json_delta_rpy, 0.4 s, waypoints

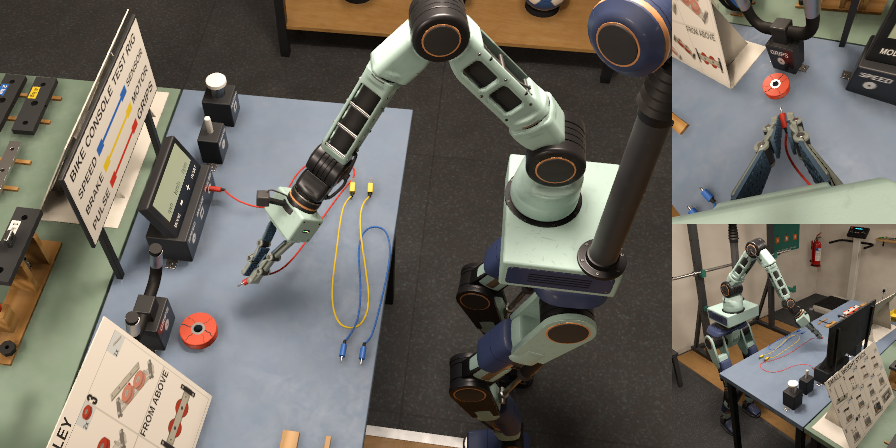R 580 203 98, 50 45 -74, 66 -76 -1, 11. Base. Camera 207 1069 1523, 13 -57 -81, -99 -17 -4

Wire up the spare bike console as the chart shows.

{"arm": {"position": {"x": 46.0, "y": 37.3, "z": 1.1}, "rotation": {"roll": -1.1, "pitch": -0.6, "yaw": -25.7}, "grip": 0.00}, "base": {"forward": -0.1, "left": 0.0, "turn_left": 0.0}}
